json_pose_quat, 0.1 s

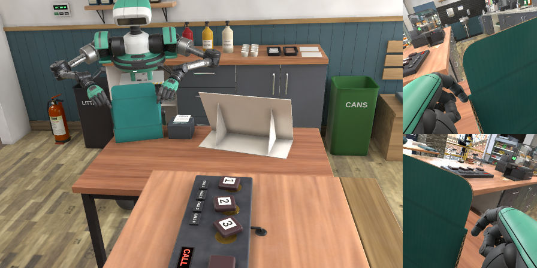R 646 -125 191, 21 48 -85, 91 22 35, 42, tips 13 8 118, 15 86 119, 6 43 74, -10 40 66, -21 39 60. L 634 116 190, 25 -47 -85, -92 17 -37, 43, tips 13 -7 117, 14 -86 119, 6 -44 74, -10 -40 66, -22 -39 59. Base. Camera 2357 170 814, -90 8 -43, 11 99 -5
{"right": {"position": [0.646, -0.125, 0.191], "rotation": [0.058, -0.567, -0.777, -0.267], "gripper": 0.042, "thumb": [0.013, 0.008, 0.118], "index": [0.015, 0.086, 0.119], "middle": [0.006, 0.043, 0.074], "ring": [-0.010, 0.040, 0.066], "little": [-0.021, 0.039, 0.060]}, "left": {"position": [0.634, 0.116, 0.190], "rotation": [0.045, 0.584, -0.763, 0.274], "gripper": 0.043, "thumb": [0.013, -0.007, 0.117], "index": [0.014, -0.086, 0.119], "middle": [0.006, -0.044, 0.074], "ring": [-0.010, -0.040, 0.066], "little": [-0.022, -0.039, 0.059]}, "base": [0.000, 0.000, 0.000]}

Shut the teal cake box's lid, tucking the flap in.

{"right": {"position": [0.636, -0.114, 0.190], "rotation": [0.065, -0.493, -0.819, -0.287], "gripper": 0.043, "thumb": [0.014, 0.006, 0.117], "index": [0.015, 0.087, 0.119], "middle": [0.006, 0.044, 0.075], "ring": [-0.009, 0.040, 0.066], "little": [-0.021, 0.040, 0.059]}, "left": {"position": [0.626, 0.106, 0.188], "rotation": [0.054, 0.517, -0.803, 0.291], "thumb": [0.013, -0.006, 0.116], "middle": [0.007, -0.044, 0.074], "ring": [-0.010, -0.041, 0.066]}}
